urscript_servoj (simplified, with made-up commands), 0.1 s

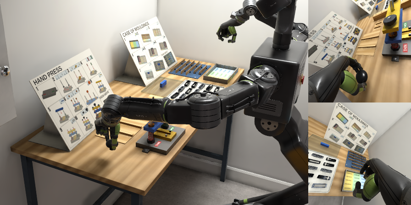R joints 109 98 -77 129 80 -92 48, 345 -422 233, 0 0 -100, 94 -34 0, 15, tips 17 26 106, 17 68 108, 7 44 74, -10 40 66, -21 39 60. L joints 107 76 -118 79 127 -55 -56, 486 453 75, 1 -1 -100, -71 70 -1, 37, tips 15 -20 124, 24 -72 125, 6 -72 125, -10 -41 57, -22 -41 51. Torso joints 341. Base. Camera -175 1501 828, 39 -81 -43, -90 -44 2
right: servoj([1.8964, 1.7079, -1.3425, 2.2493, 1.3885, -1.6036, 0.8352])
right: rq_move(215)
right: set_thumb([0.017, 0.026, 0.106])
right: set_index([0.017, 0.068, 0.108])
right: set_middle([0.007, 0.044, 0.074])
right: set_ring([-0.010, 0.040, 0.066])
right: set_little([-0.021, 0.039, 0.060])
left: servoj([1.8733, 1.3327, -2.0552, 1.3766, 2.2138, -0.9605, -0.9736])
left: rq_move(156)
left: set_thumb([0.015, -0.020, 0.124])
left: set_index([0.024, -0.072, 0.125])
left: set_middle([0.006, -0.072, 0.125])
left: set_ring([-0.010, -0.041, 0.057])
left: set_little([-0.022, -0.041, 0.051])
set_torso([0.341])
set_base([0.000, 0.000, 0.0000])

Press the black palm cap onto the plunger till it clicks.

right: rq_move(216)
right: set_thumb([0.017, 0.026, 0.107])
left: servoj([1.9761, 1.3632, -2.0040, 1.4655, 2.1173, -1.0582, -0.8227])
left: rq_move(196)
left: set_thumb([0.017, -0.039, 0.120])
left: set_index([0.022, -0.061, 0.123])
left: set_middle([0.006, -0.062, 0.122])
left: set_ring([-0.010, -0.042, 0.056])
left: set_little([-0.021, -0.042, 0.051])
